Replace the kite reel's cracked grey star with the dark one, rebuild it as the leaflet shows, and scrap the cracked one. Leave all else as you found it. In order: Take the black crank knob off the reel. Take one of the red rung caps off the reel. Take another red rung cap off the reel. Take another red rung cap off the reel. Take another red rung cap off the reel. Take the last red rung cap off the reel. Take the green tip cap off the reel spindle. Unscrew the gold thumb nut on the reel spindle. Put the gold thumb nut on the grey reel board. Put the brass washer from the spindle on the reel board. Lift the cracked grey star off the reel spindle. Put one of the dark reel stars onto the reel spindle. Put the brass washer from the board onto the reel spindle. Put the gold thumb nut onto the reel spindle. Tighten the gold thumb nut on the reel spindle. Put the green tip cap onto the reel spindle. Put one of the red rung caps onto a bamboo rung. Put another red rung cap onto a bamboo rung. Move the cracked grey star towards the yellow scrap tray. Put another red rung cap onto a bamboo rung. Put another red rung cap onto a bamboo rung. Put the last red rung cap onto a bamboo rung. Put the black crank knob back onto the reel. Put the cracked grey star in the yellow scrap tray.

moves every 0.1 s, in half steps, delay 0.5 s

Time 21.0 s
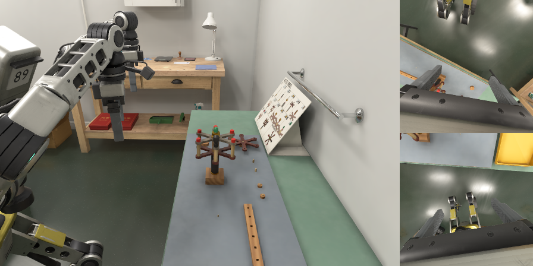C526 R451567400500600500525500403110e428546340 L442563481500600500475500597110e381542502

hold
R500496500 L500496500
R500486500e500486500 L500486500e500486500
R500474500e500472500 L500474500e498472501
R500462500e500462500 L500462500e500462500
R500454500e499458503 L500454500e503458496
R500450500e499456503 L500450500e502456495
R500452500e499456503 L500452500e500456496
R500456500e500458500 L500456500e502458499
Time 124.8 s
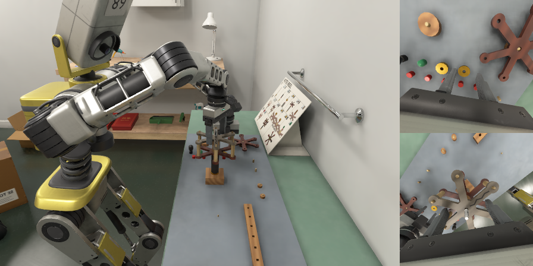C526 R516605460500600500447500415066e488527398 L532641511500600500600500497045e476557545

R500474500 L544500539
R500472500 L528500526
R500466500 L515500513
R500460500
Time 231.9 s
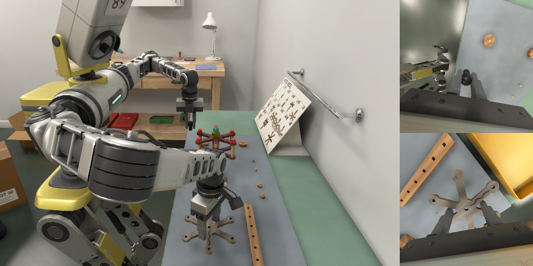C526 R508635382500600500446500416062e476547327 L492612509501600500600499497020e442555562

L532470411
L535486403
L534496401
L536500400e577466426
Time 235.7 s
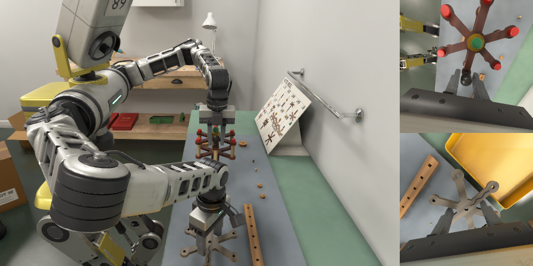C526 R509635365500600500439500421062e464551316 L515601442500600500600500497040e495537511

R501498420499514498500 L499436503
R500502437497512499500 L499422507
R501510462 L503432523
R501514479 L503450538
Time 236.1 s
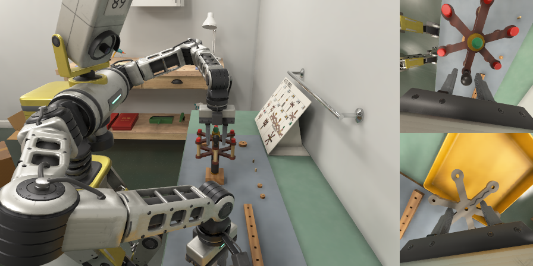C526 R509635342500600500430500429062e450555309 L515600442500600500600500497040e495536511

R501510493 L503472543
R500504500 L503488538
L502498521
hold
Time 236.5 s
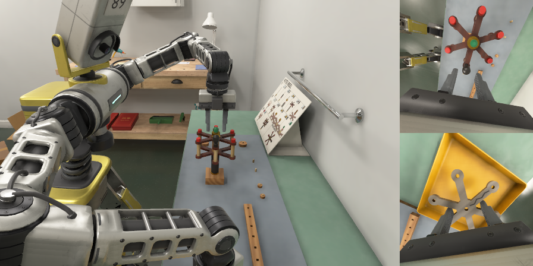C526 R509636328500600500424500435062e445556307 L515585445500600500600500497040e492530513

L500500500
hold
R500502500
R498514501
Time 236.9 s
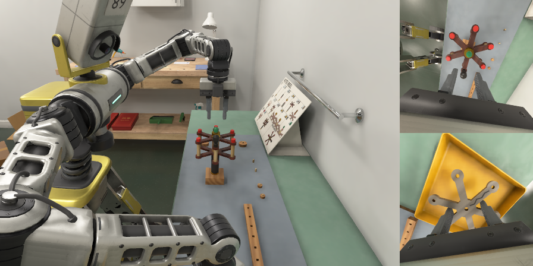C526 R509637328500600499424500435062e445556307 L516581452500600500600500497040e489530519

R499528503
R499542503
R501548502
R500542500
R500532500
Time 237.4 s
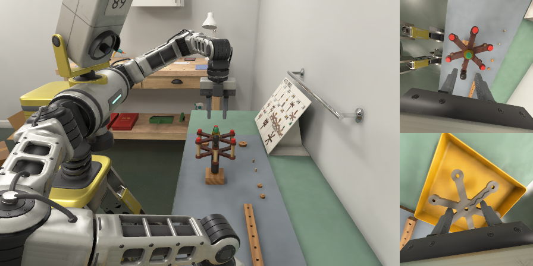C526 R509638328500600500424500435062e445556307 L516581452500600500600500497040e489530519

R500522500
R500516500
hold
hold
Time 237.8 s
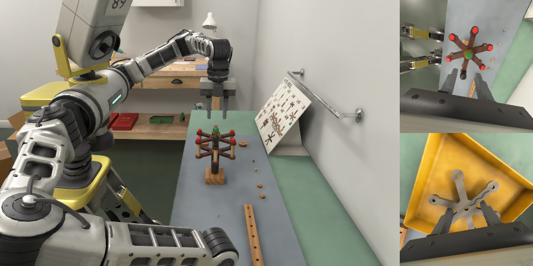C526 R509647328500600499424500435062e448558308 L516581452500600500600500497040e489530519

hold
hold
R500500500500500500523
hold
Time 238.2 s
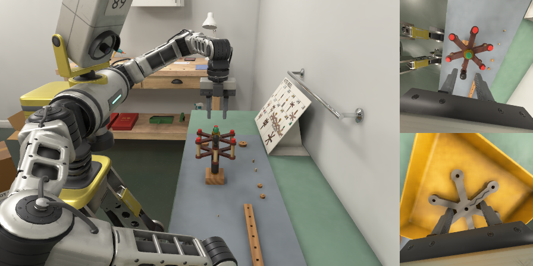C526 R509651328500600500424500435062e450559309 L516581452500600500600500497040e489530519

hold
hold
hold
hold
R500496500 L499500503
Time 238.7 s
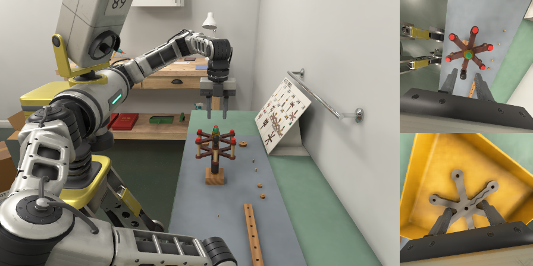C526 R509651328500600500424500435085e450559309 L516581452500600500600500497040e489530519

R500482500 L496500520e488494517
R500462500 L493500539
R500436500 L486498567
R498418501 L483498588
R487408509 L481500601
R473410518 L480500604e440520578
R453422527 L481500601e437520571
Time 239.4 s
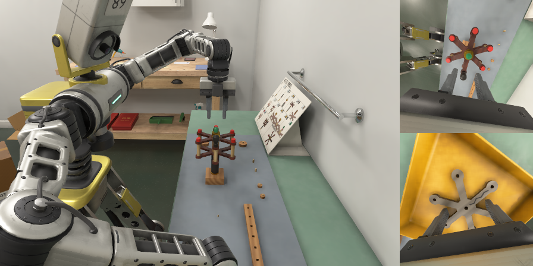C526 R509649328500600500424500435085e448558308 L516581455500600500600500497040e487529523

R438436537 L482500591e441522558
R431450541 L486500571
R433460540 L492500546
R446470531 L495500522
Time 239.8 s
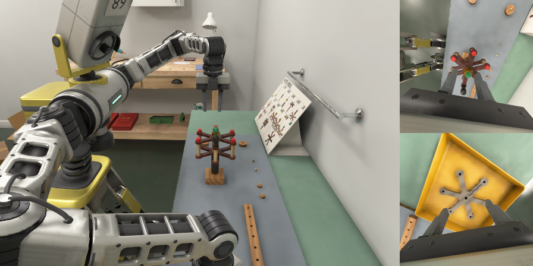C526 R507631329500600500424500435085e440556306 L512581474500600500600500497040e476534540

R463482520 L499500507
R483492511
R495498504
hold
